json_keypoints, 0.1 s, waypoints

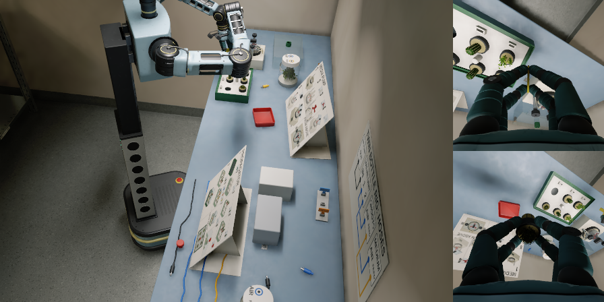R 440 2 346, 14 1 -99, -1 100 0, 17, tips 18 -17 131, 19 17 131, -19 18 131, -19 -19 131. L 499 323 165, 17 0 -99, 0 100 0, 0, tips 19 7 131, 19 -8 131, -19 -8 131, -19 7 131. Base. Camera -152 -1595 1425, 23 66 -71, 95 -31 2
{"right": {"points": [423.8, 1.7, 464.6, 440.3, -16.3, 345.6, 439.9, 21.2, 345.8], "thumb": [18.5, -17.2, 130.6], "index": [18.6, 16.5, 130.7], "middle": [-18.6, 18.2, 131.3], "ring": [-18.6, -19.3, 130.7]}, "left": {"points": [478.8, 322.2, 283.3, 499.1, 332.6, 165.1, 499.1, 312.6, 165.0], "thumb": [18.7, 7.4, 130.7], "index": [18.6, -7.8, 131.0], "middle": [-18.6, -8.2, 130.5], "ring": [-18.6, 7.4, 130.8]}, "base": [0.0, 0.0, 0.000]}

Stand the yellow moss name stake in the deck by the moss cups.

{"right": {"points": [421.6, 3.4, 465.2, 438.8, -8.1, 346.5, 438.6, 14.5, 346.4], "thumb": [17.2, -8.8, 127.6], "index": [20.6, 3.7, 125.4], "middle": [-16.6, 0.1, 124.3], "ring": [-16.6, -2.3, 124.7]}, "left": {"points": [477.1, 322.9, 283.9, 498.1, 333.2, 165.8, 498.1, 313.2, 165.7], "thumb": [18.7, 2.6, 128.8], "index": [18.6, -0.9, 128.0], "middle": [-18.6, -2.5, 127.7], "ring": [-18.6, 2.2, 128.7]}, "base": [55.5, 52.0, 0.041]}
